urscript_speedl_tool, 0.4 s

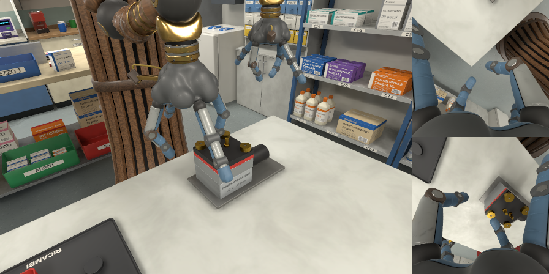R -46 291 448, 0 100 0, 89 0 46, 79, tips 0 -49 179, 143 0 160, 0 49 179, -145 0 159. L 193 273 841, 0 100 0, -81 0 -58, 39, tips 0 30 179, 144 0 160, 0 -29 179, -146 0 158. Camera 472, -3 52 85, 100 5 0

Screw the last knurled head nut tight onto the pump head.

speedl(in_tool([0.026, -0.134, -0.042, -0.01, -0.01, -0.32]), a=5) # right
rq_move(151) # right
set_thumb([0.000, 0.000, 0.000]) # right
set_index([0.000, 0.000, 0.000]) # right
set_middle([0.000, 0.000, 0.000]) # right
set_ring([0.000, 0.000, 0.000]) # right
speedl(in_tool([-0.001, 0.000, 0.000, 0.00, 0.00, 0.00]), a=5) # left
rq_move(204) # left
set_thumb([0.000, 0.000, 0.000]) # left
set_index([0.000, 0.000, 0.000]) # left
set_middle([0.000, 0.000, 0.000]) # left
set_ring([0.000, 0.000, 0.000]) # left
